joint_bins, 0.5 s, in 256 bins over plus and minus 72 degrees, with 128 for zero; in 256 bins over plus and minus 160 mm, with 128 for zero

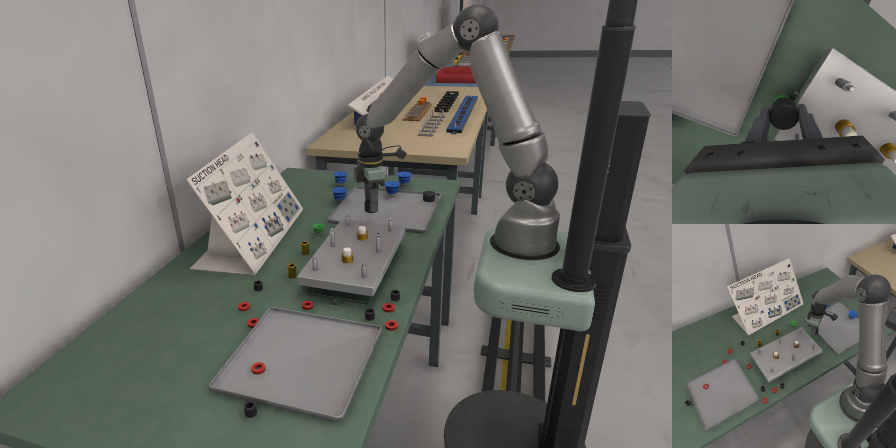R joints 16 20 8 120 -4 41 -39, 460 -69 106, 0 0 -100, -55 83 0, 39. Torso joints 522. Base. Camera 60 1218 700, 33 -84 -44, -94 -35 -5

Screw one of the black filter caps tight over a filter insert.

113 121 139 129 125 135 128 1 128 128 128 128
